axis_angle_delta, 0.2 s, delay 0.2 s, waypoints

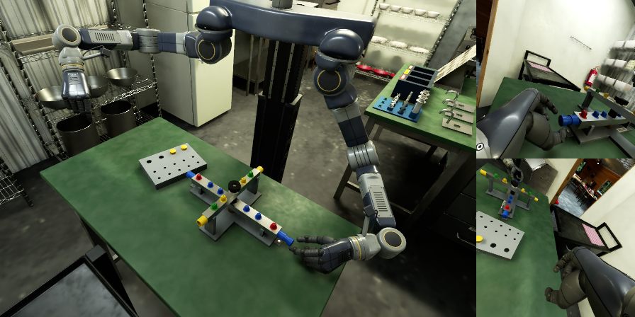R 441 -463 1058, 0 0 -100, 64 77 0, 21, tips 15 22 124, 15 72 125, 7 44 74, -10 40 66, -21 40 59. L 434 291 894, -3 -91 -42, -95 16 -26, 20, tips 15 -22 124, 15 -71 125, 7 -43 74, -10 -41 65, -22 -39 59. Base. Camera 881 301 1527, -69 -33 -64, -48 88 6

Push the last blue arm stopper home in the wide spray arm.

right position: 0.0 0.1 0.1; rotation: 0.10 -0.40 0.91 0.4; gripper: 2.2; thumb: 0.1 0.0 0.0; index: -0.1 0.1 0.0; middle: 0.0 0.0 0.0; ring: 0.0 0.0 0.0; little: 0.0 0.0 -0.1
left position: -2.1 0.9 -0.5; rotation: 0.04 0.72 -0.69 0.1; gripper: 2.1; thumb: 0.0 0.1 0.0; index: 0.0 -0.1 0.0; middle: 0.0 0.0 0.0; ring: 0.0 0.0 -0.1; little: 0.0 0.0 0.0
base: 0.0 0.0 0.0
